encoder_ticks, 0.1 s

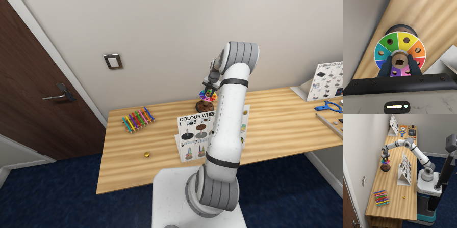R joints 16 46 82 1 51 -152, 666 -172 156, 1 1 -100, -70 -71 -1, 37. Torso joints 559. Base. Camera -1 145 784, 62 -4 -78, -7 -100 0
2231,2572,2985,2055,2629,319,37,559,0,0,2048

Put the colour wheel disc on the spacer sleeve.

2235,2584,2985,2054,2616,315,28,559,0,0,2048
